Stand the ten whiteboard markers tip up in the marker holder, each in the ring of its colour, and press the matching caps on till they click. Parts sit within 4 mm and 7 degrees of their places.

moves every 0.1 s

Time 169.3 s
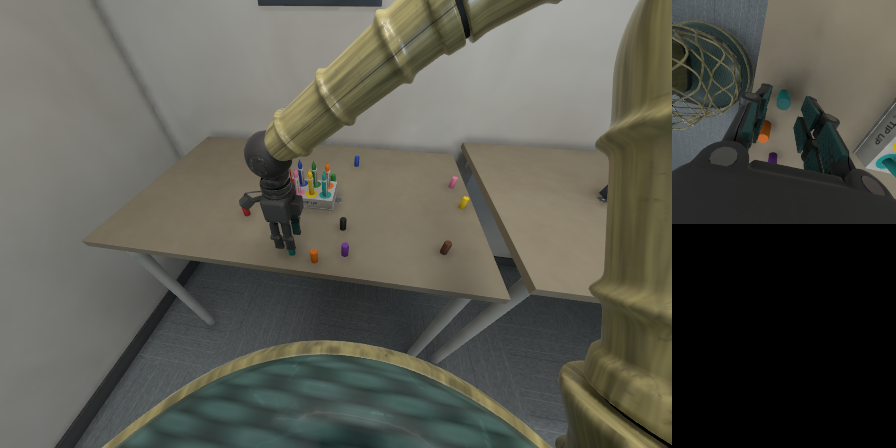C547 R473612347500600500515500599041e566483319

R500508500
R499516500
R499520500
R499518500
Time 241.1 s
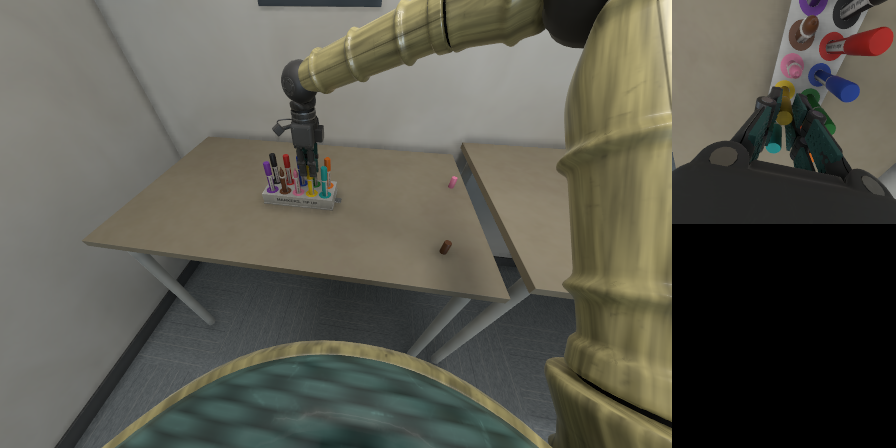C547 R483595401500600500515500599016e572498332

R500493500
R500488499
R500490499
hold
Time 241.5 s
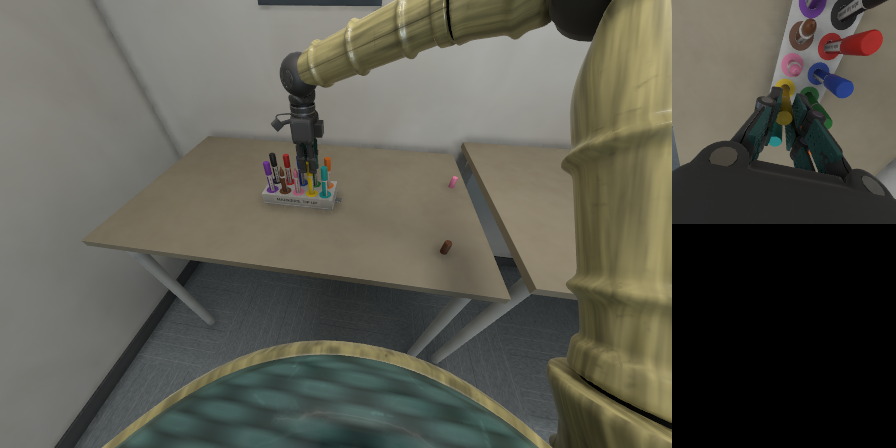C547 R483592401501600500515500599016e572496331

hold
hold
R499499500
hold
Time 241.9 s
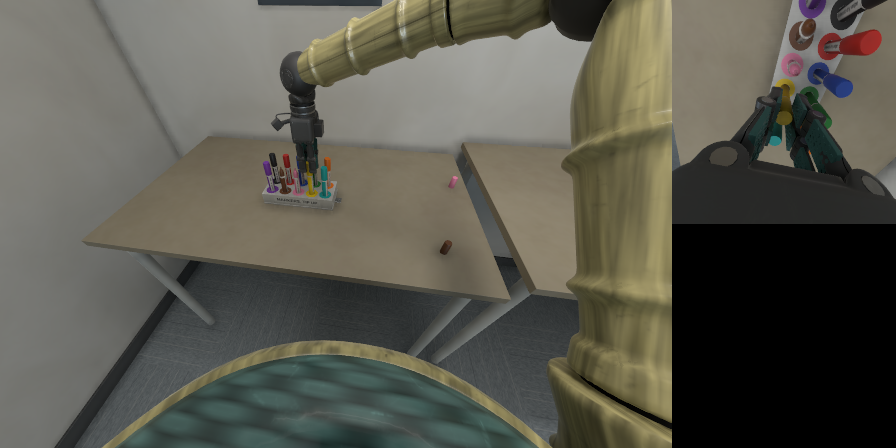C547 R483592401501600500515500599016e572496331

hold
hold
R500505500e503504503
R500510500
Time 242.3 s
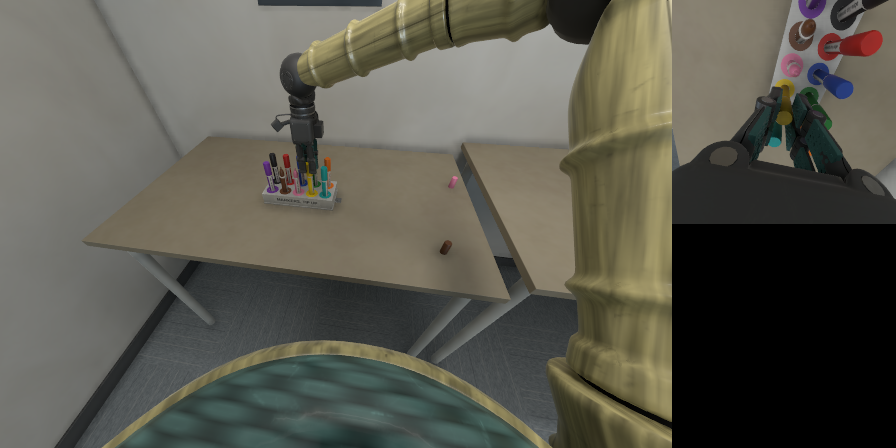C547 R483593401501600500515500599016e573497331

R500510500
R500506500500500500513
hold
hold
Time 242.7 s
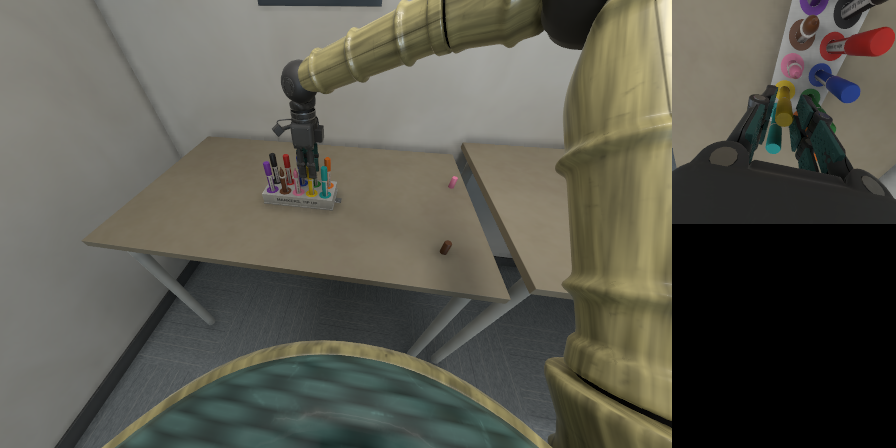C547 R483596401501600499514500599029e572498332

hold
R500498499
R501490500
R504480501
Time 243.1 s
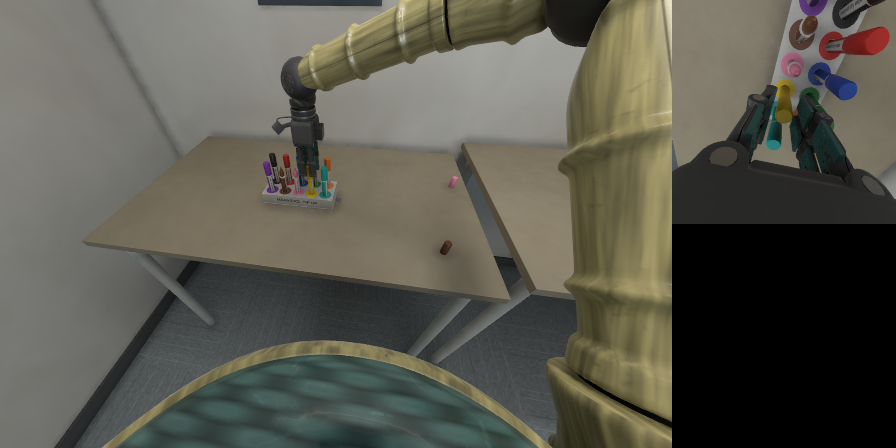C547 R483593401501600499515500599029e573498331

R518471503500501500500
R534469506500502500511e527490488
R551478509500504500500e538494487
R561491511500506500500e542498487
